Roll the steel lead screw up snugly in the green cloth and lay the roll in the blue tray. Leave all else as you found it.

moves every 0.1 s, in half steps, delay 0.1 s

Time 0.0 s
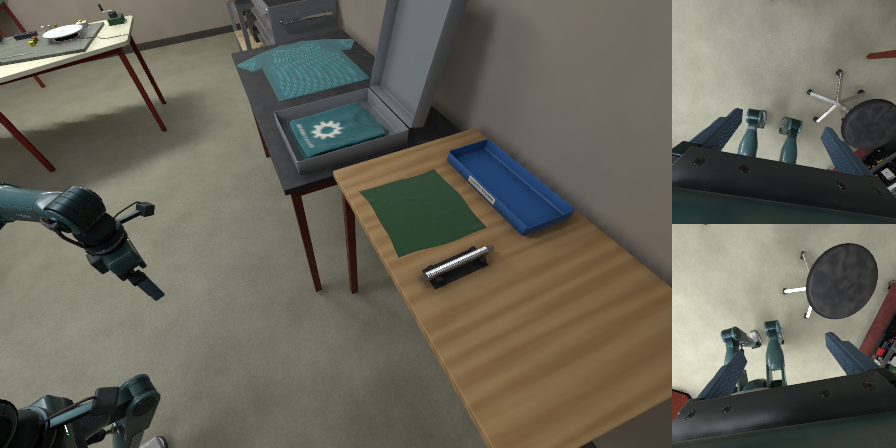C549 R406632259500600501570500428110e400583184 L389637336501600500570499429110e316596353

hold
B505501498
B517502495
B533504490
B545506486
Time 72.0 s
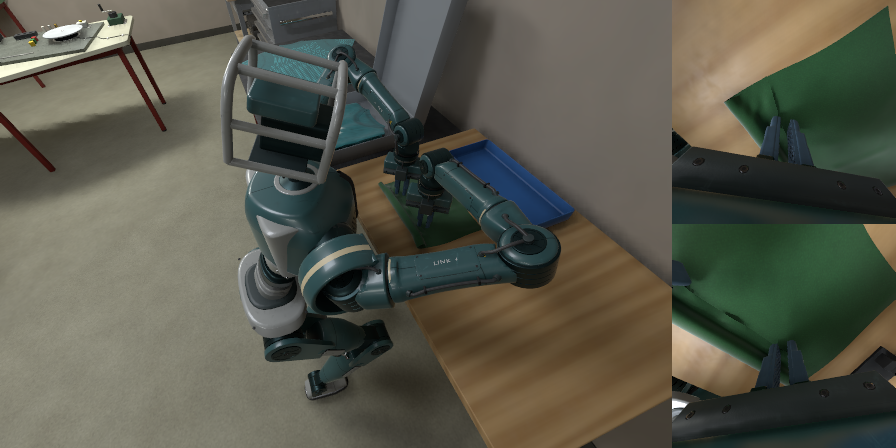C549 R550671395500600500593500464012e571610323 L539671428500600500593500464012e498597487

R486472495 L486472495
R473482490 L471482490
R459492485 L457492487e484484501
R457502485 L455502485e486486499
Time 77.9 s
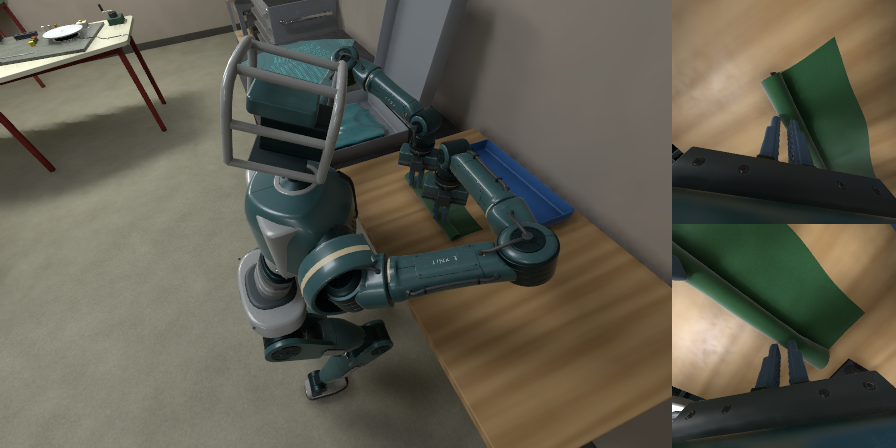C549 R562668398501600500593499464012e570609324 L551668432500600500593500464012e500598485

R545502515 L545504515
R551504517 L551502517
R551506517 L553504517
R545506515 L547506515e519506485
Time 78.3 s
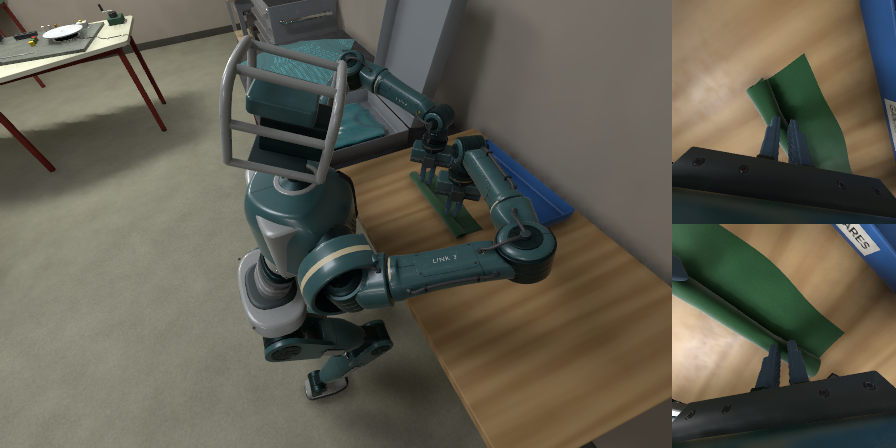C549 R572668401500600500593500464012e571611326 L561668435499600500593500464012e504600484

R527506510 L528504508
R510504503
hold
hold
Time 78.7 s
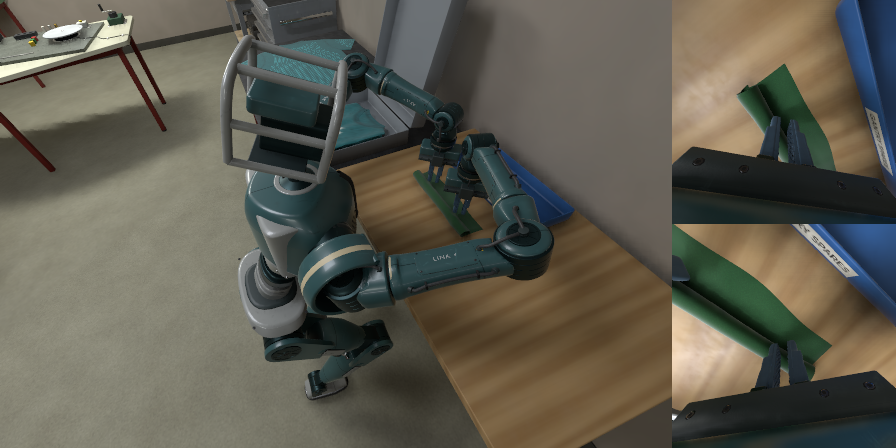C549 R576668403500600500593500464012e571612328 L566669437499600500593501464012e507601481

R502494500 L502492502500500498500
R498488500 L498486500
R467492490 L467492490
R439500480e497490478 L437502480
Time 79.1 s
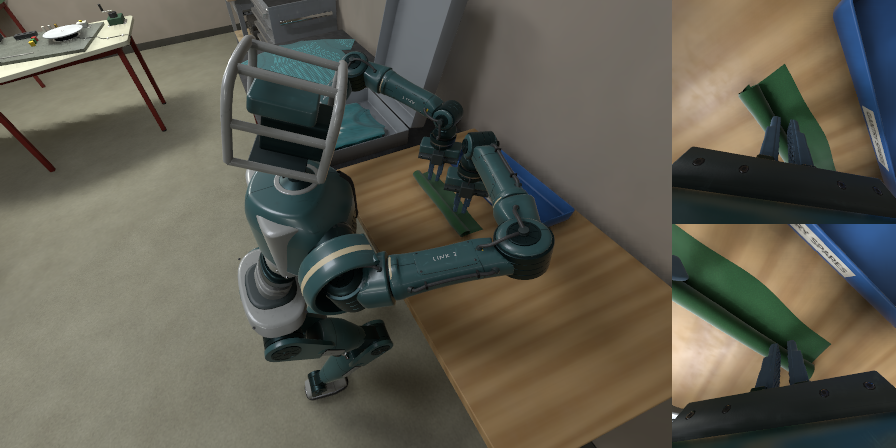C549 R575666402500600500593499464012e571612328 L565667437500600500593500464012e506600482

R455506485e497490484 L453506485
R488508495500500502500 L490508495
R520508505 L522508507
R537506512 L537506512
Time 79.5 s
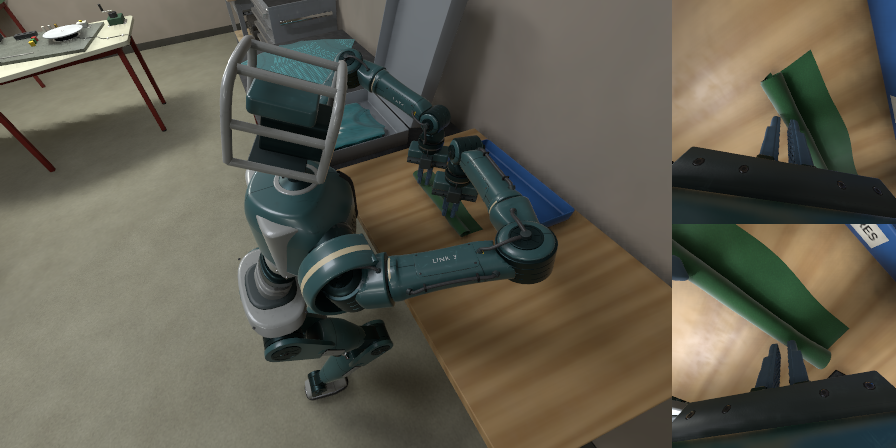C549 R569668400500600500593500464012e571610325 L558668434501600500593499464012e502599484

R547504517 L547506515
R553504517 L553504517
R553504517 L553504517
R547504515 L547504517
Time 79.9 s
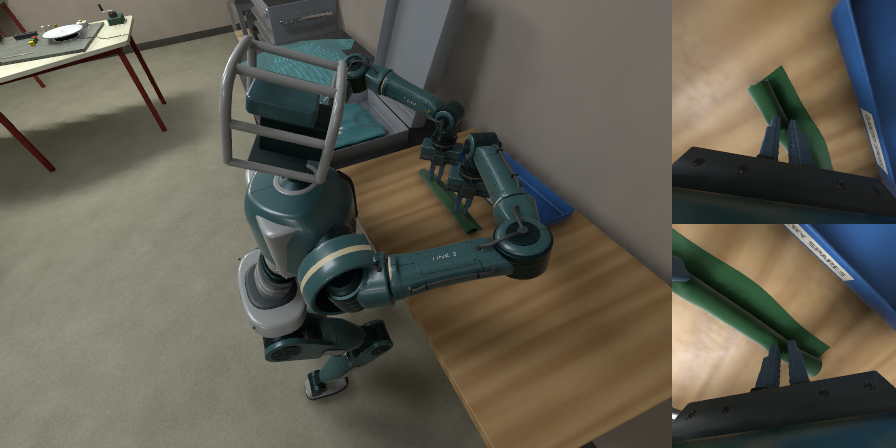C549 R579667403500600500593500464012e571612329 L568668438500600500593500464012e507602482

R529498510 L531498512e513498485
R508490502 L508490502e500488492
R469492490 L469492488502500498500
R441500482e498486474 L441502480
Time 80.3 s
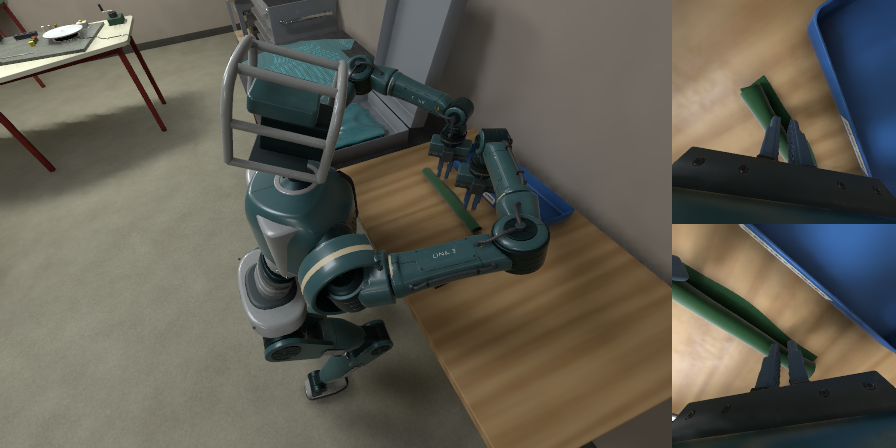C549 R583666405500600500593500464012e571613331 L572667439500600500593500464012e509602479

R457506485 L457506487
R490508495 L490508497
R520508505 L520508505
R535506512 L533506512
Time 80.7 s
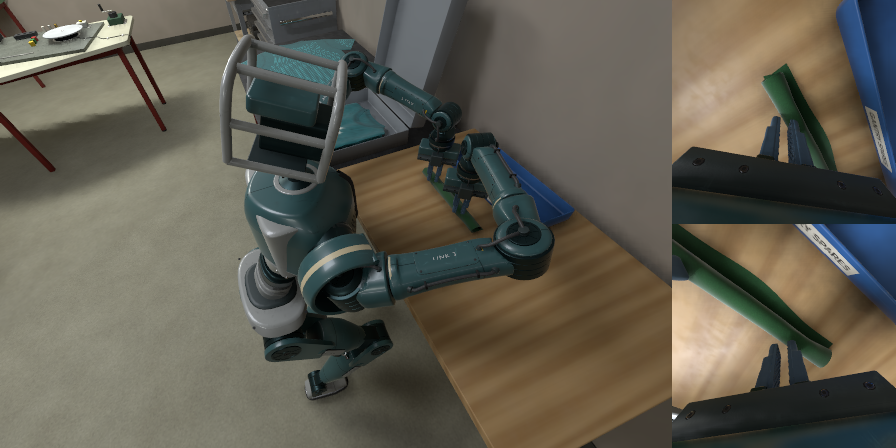C549 R576667403500600500593500464012e571611328 L566668437501600501593499464012e506600482

R545506515 L543506515
R549504517 L551504517
R547504517 L549504517
R541506515 L543504515
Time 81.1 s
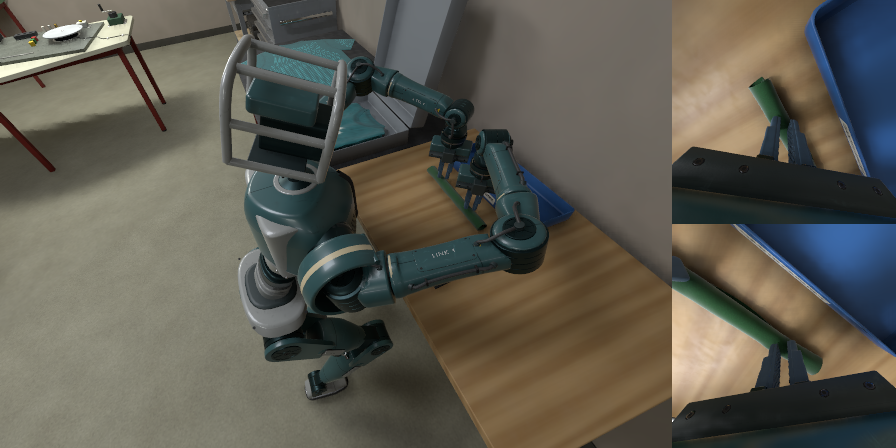C549 R586668406500600500593500464012e571613332 L575668440500600501593500464012e510603479

R525506510 L528506508
R510506503
hold
R502506500 L502506500
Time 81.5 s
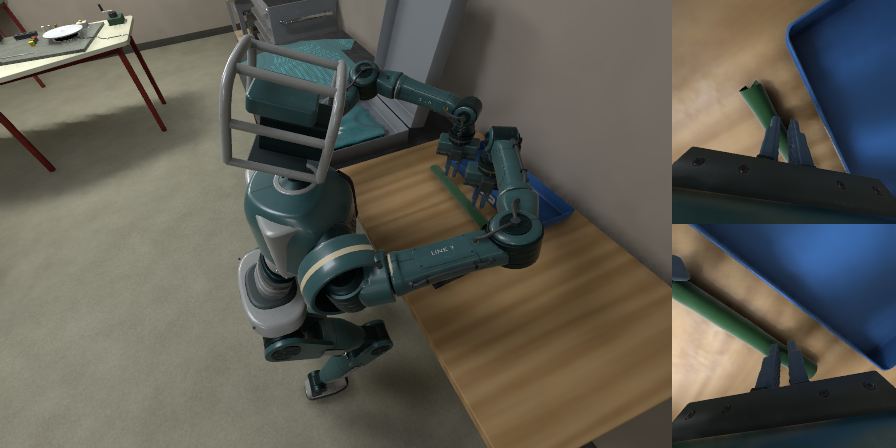C549 R590667407500600500593500464012e571614335 L579668442500600501593500464012e513605476

R502506500500498500500
R502498498500486500500
R502490494500472500536e498490496 L502506500498500500500
R495488492500464498500
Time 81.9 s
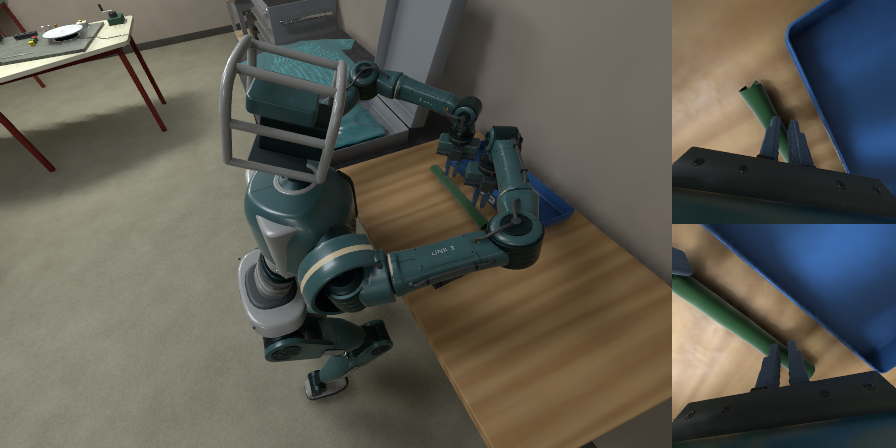C549 R591667407500600500596500471012e571614335 L580668442500600501593500464012e513605476

R484492493500464500500
R486498495500464500500
R492504498498464500500
R496512500498462502500
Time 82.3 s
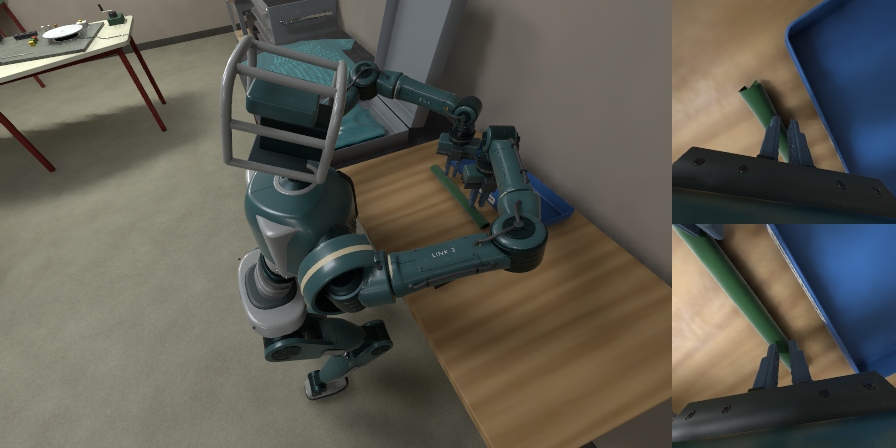C549 R588665406501600500600499498020e571613333 L580668442500600500593500464012e513605476

R498522500500462502500
R500524500500466500500
R500520500500468500492 L500504500
R500518502500478500500 L500496502500486500500
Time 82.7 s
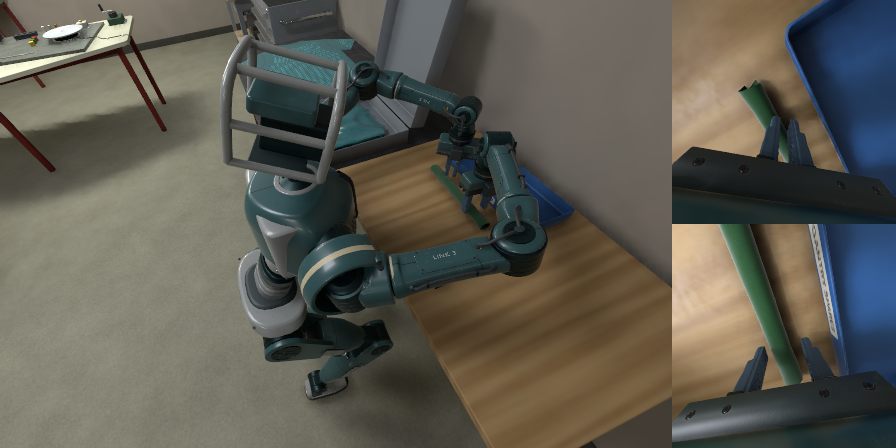C549 R588670405501600500597499526048e572616332 L580668442500600500593500464012e513605476

R500518500500492500460e500500500 L498488504500470500536
R500512500500500500464e500500500 L488488501500464500500
L478492497500464500500
L482500495500464500500
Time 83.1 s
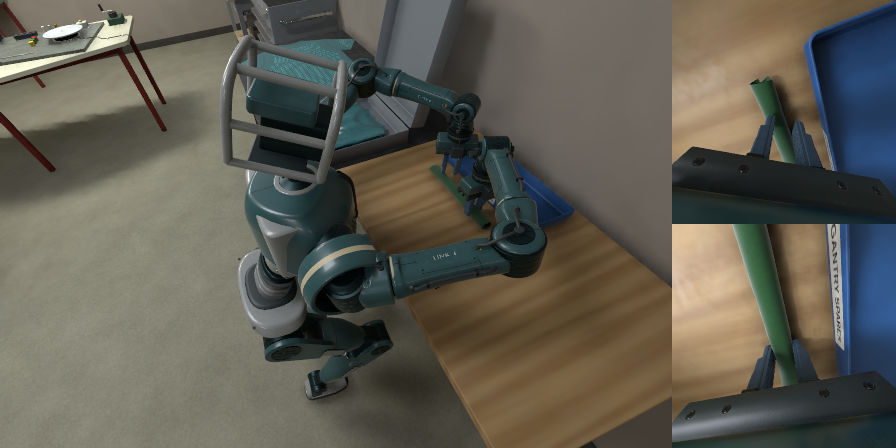C549 R588672406501600500595499532025e572617332 L578666442500600500599500485031e512603477

L490504497500464500500
L496512498500464500500e498492496
L500520498500464500500e502494494
L500522500500464500500
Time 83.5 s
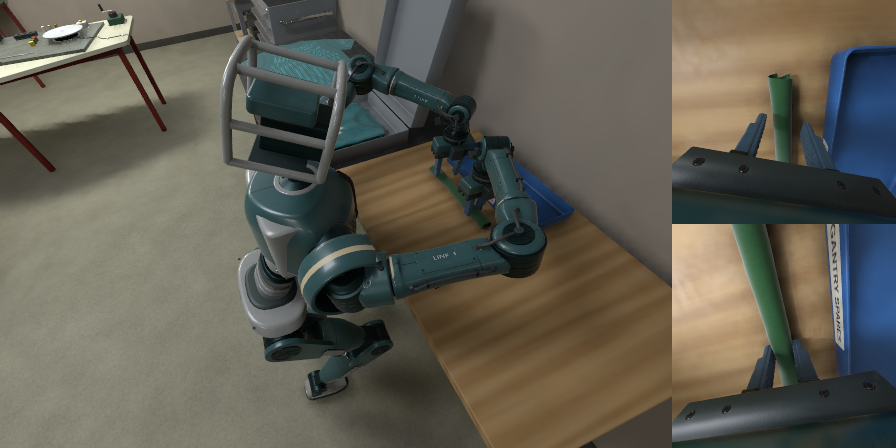C549 R588672406501600500595499532025e572618332 L576668441501600500599499513048e510601477

L500522500500468500487
L500520502500480500500
L502518500
L500512500
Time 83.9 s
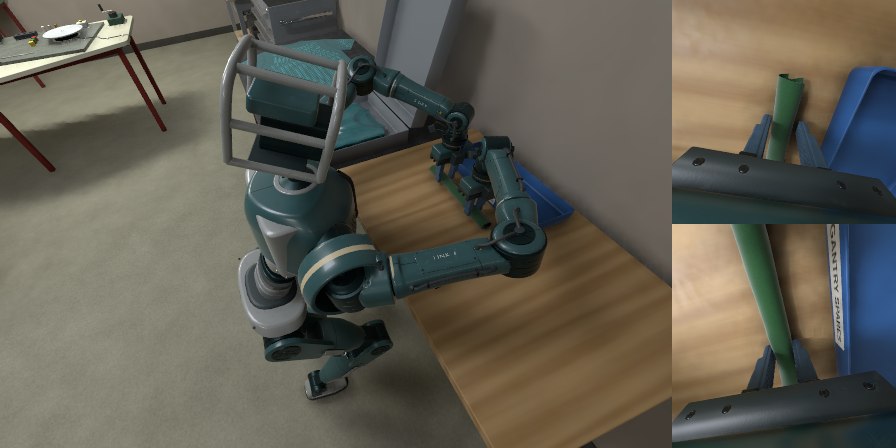C549 R588672406501600500595499532025e572617332 L576672441501600500595500532035e511602477

L500504500
hold
L500500500500500500465
hold
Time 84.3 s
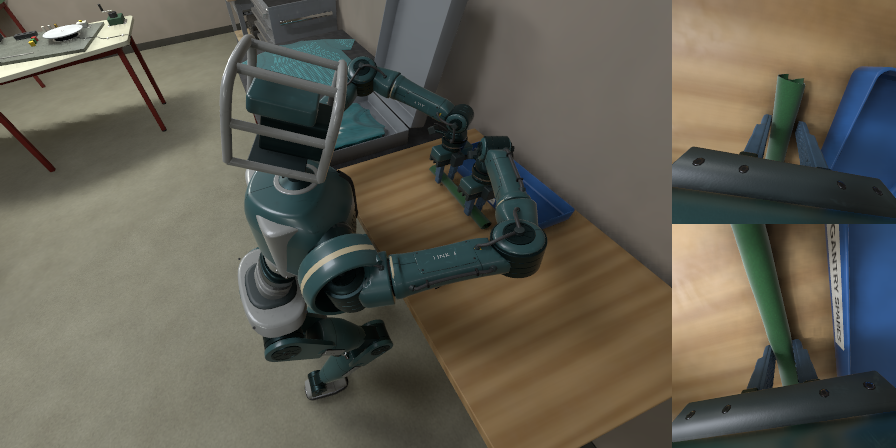C549 R588672406501600500595499532025e572617332 L576673441501600500595499532035e511602477

hold
hold
hold
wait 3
R506490500 L506490502
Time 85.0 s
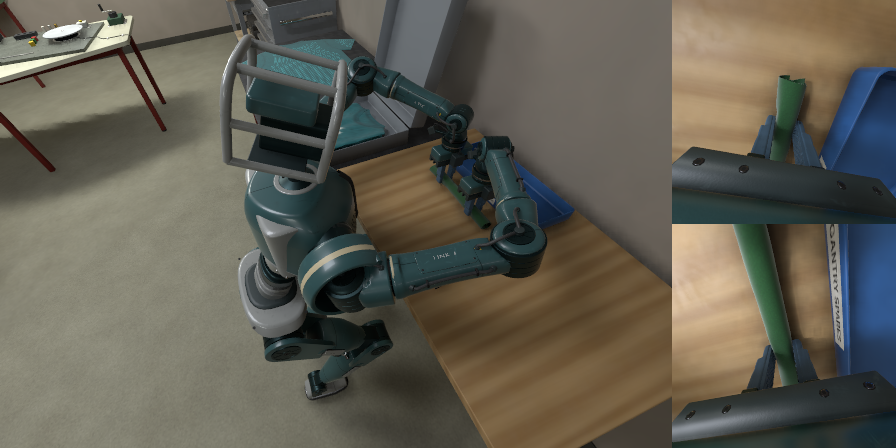C549 R588672406501600500595499532025e572617332 L576673441501600500595500532025e511602477

R510478503 L510478503
R516462505 L516462505
R520452507 L520452507
R524452507500498498500 L524454507
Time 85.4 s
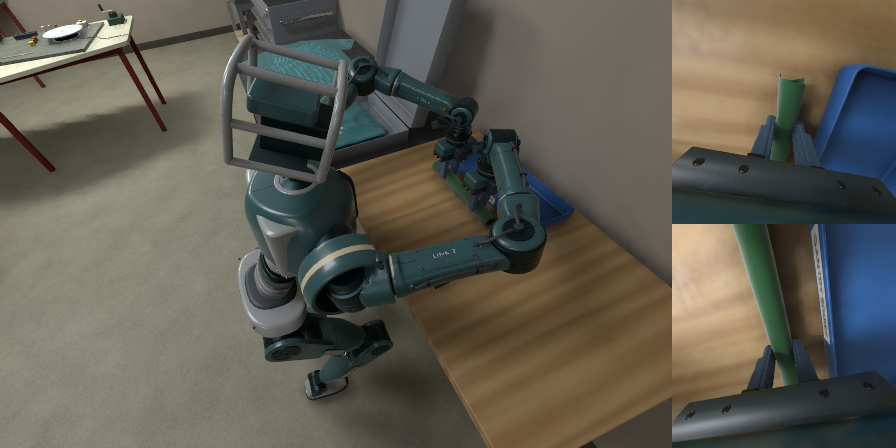C549 R590667406500600500595500532025e572616334 L578667442501600499595500532025e511601476

R527458510 L527460510502500498500
R537468514 L537468514502498496500
R549478519500498496500 L549480517
R559492524502498494500e491498546 L559494520502498496500
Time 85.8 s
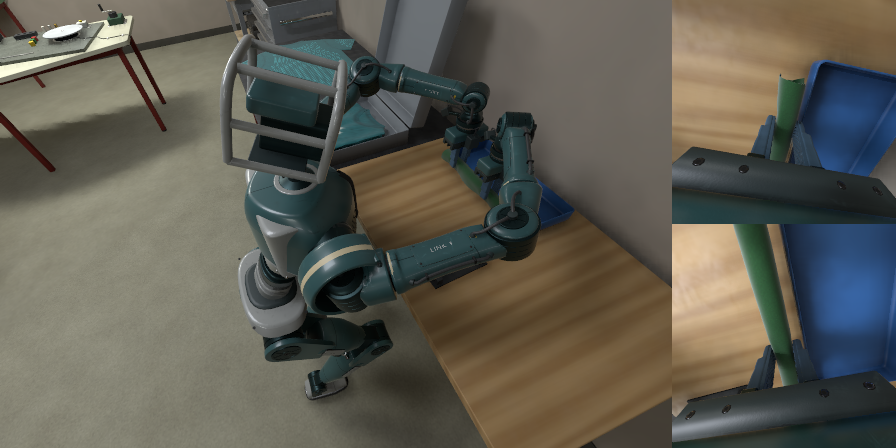C549 R596659408501600500595499532025e571613339 L584660444502600500595498532025e514600472

R567500526502498496500e486504557 L565502522
R568502528502496496500e482512569 L569504524502498496500
R566504528502496494500e477514581 L567504524502498494500
R555502523 L555504517
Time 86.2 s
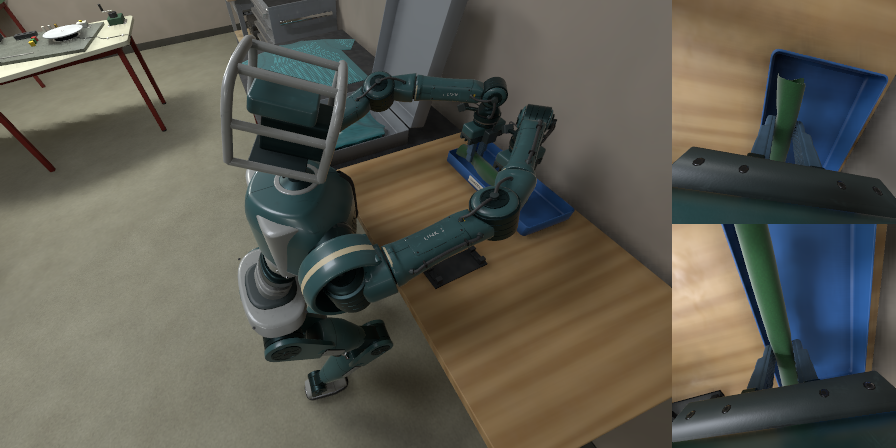C549 R611659414504600501594496534025e568614351 L598660449503600501594496534025e522607462

R537500518 L539502512
R517500511 L520500505500500498500
hold
R500496502500498498500
